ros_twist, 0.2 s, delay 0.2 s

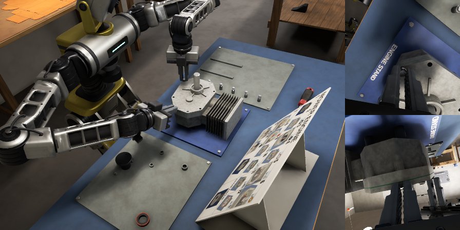R 378 -89 934, 18 91 -37, -98 20 0, 5. L 338 73 948, 0 0 -100, 95 32 0, 9. Base. Camera 770 -687 1577, -40 61 -68, 87 49 -7

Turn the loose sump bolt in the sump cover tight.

right_twist: {linear: {x: 0.000, y: 0.000, z: 0.000}, angular: {x: 0.00, y: 0.00, z: 0.00}}
right_gripper: {position: 0.007}
left_twist: {linear: {x: 0.000, y: 0.000, z: 0.000}, angular: {x: 0.00, y: 0.00, z: 0.00}}
left_gripper: {position: 0.024}
cmd_vel: {linear: {x: 0.000, y: 0.000}, angular: {z: 0.00}}
